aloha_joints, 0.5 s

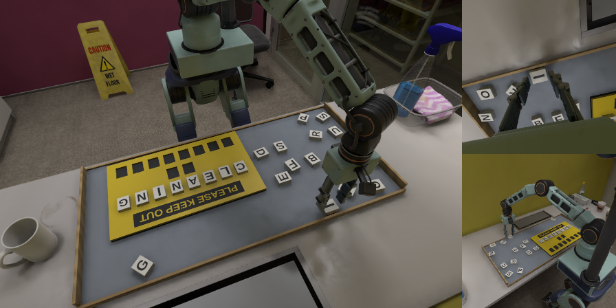R joints -7 64 14 64 -15 54 23, 647 161 810, 0 0 -100, -1 -100 0, 49. Torso joints 367. Base. Camera 904 -190 1400, -64 20 -74, 33 94 -4
[-0.127, 1.117, 0.242, 1.114, -0.266, 0.938, 0.405, 0.36, 0.367, 0.000, 0.000, 0.000]

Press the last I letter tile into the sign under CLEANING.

[-0.130, 1.152, 0.238, 1.101, -0.270, 0.917, 0.397, 0.35, 0.367, 0.000, 0.000, 0.000]
